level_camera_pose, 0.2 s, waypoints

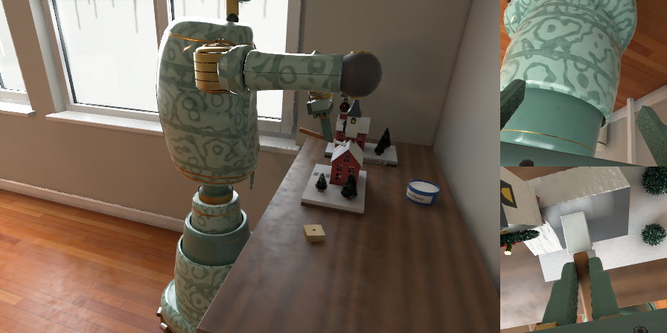R 245 321 943, 25 97 -9, -34 0 -94, 13. L -46 696 1308, -6 82 -57, 100 1 -9, 110. Base. Camera 1323, 1 41 91, 100 -1 0
R561580486525597491466500406013 L488674577494582443600501491110 B500500500

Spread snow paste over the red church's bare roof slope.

R562581488525597491466500406000 L489674577 B501500500
